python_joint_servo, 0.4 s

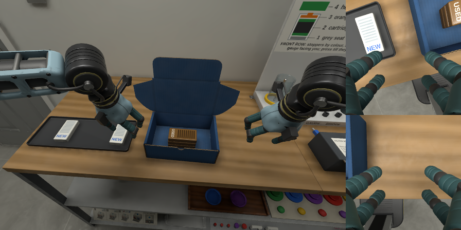R joints 119 65 -108 127 -91 81 -29, 445 -225 992, 31 0 -95, 0 -100 0, 53, tips 18 -35 131, 19 35 131, -19 34 131, -19 -34 131. L joints 124 53 -113 122 -84 75 -41, 446 166 993, 26 -5 -96, -31 -95 -4, 53, tips 18 35 131, 19 -34 131, -19 -34 131, -19 34 131. Torso joints 647. Base. Camera 135 5 1351, 71 5 -70, 7 -100 0
right.servo_j([2.082, 1.139, -1.888, 2.212, -1.589, 1.406, -0.510])
right.gripper.move(0.053)
right.move_thumb(0.018, -0.035, 0.131)
right.move_index(0.019, 0.035, 0.131)
right.move_middle(-0.019, 0.034, 0.131)
right.move_ring(-0.019, -0.034, 0.131)
left.servo_j([2.160, 0.923, -1.969, 2.136, -1.459, 1.308, -0.723])
left.gripper.move(0.053)
left.move_thumb(0.018, 0.035, 0.131)
left.move_index(0.019, -0.034, 0.131)
left.move_middle(-0.019, -0.034, 0.131)
left.move_ring(-0.019, 0.034, 0.131)
torso.move(0.647)
base.move(0.000, 0.000, 0.000)

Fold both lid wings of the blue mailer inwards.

right.servo_j([2.081, 1.138, -1.888, 2.211, -1.590, 1.406, -0.511])
right.gripper.move(0.054)
right.move_thumb(0.018, -0.034, 0.130)
left.servo_j([2.196, 1.120, -2.012, 2.213, -1.561, 1.361, -0.509])
